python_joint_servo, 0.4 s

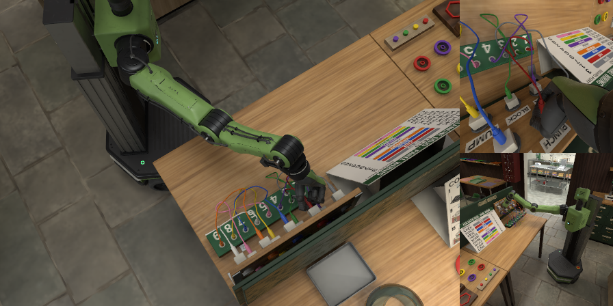R joints 82 43 44 -91 -100, 565 -674 1036, -1 -86 -51, 68 37 -64, 0, tips 19 41 105, 20 50 108, 7 45 63, -10 43 56. Torso joints 521. Base. Camera 401 -1052 2512, -3 36 -93, 100 -6 -6
arm.servo_j([1.431, 0.743, 0.773, -1.593, -1.750])
arm.gripper.move(0.000)
arm.move_thumb(0.019, 0.041, 0.105)
arm.move_index(0.020, 0.050, 0.108)
arm.move_middle(0.007, 0.045, 0.063)
arm.move_ring(-0.010, 0.043, 0.056)
torso.move(0.521)
base.move(0.000, 0.000, 0.000)

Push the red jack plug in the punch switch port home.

arm.servo_j([1.428, 0.739, 0.787, -1.601, -1.743])
arm.gripper.move(0.006)
arm.move_thumb(0.017, 0.030, 0.106)
arm.move_index(0.017, 0.064, 0.107)
arm.move_middle(0.007, 0.044, 0.070)
arm.move_ring(-0.010, 0.041, 0.063)
base.move(0.000, 0.000, -0.001)
